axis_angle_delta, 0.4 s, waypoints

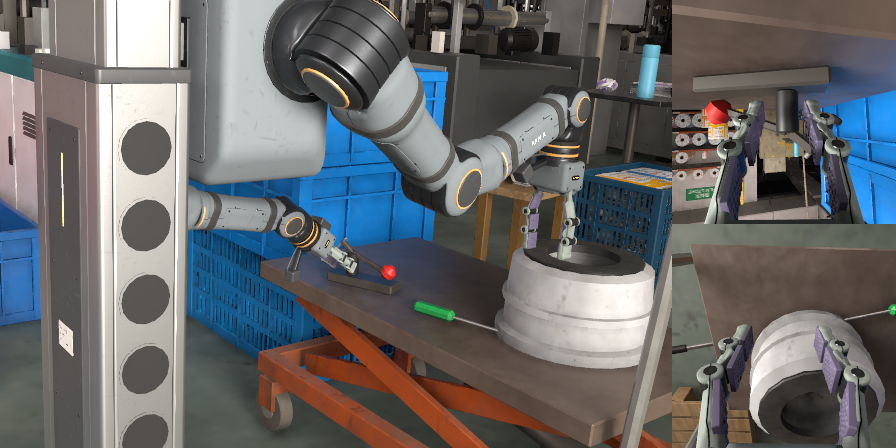R 615 -87 229, 0 0 -100, 0 100 0, 60. L 588 427 57, 80 20 -57, -24 97 1, 38. Camera -508 -944 594, 60 76 -25, 79 -61 6

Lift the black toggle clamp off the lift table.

right position: 0.0 0.0 0.0
left position: -0.1 0.1 -0.2; rotation: 0.44 0.41 0.80 0.2
